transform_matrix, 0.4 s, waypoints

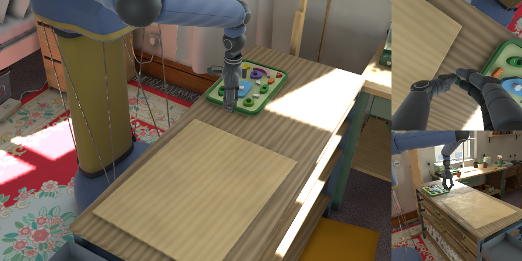R 642 -55 86, 0 0 -100, -53 85 0, 0, tips 0 -11 176, 15 7 176, -15 16 178. Base. Camera 1455 -1329 1185, -47 62 -63, 79 61 1
matrix: -0.849 -0.528 0.001 0.642 -0.528 0.849 0.000 -0.055 -0.001 -0.001 -1.000 0.086; gripper: 0.000; thumb: 0.000 -0.011 0.176; index: 0.015 0.007 0.176; middle: -0.015 0.016 0.178
base: 0.000 0.000 0.000

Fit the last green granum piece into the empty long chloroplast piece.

matrix: -0.756 -0.655 0.000 0.636 -0.655 0.756 -0.002 0.108 0.001 -0.002 -1.000 0.087; thumb: 0.000 -0.007 0.175; middle: -0.015 0.008 0.176
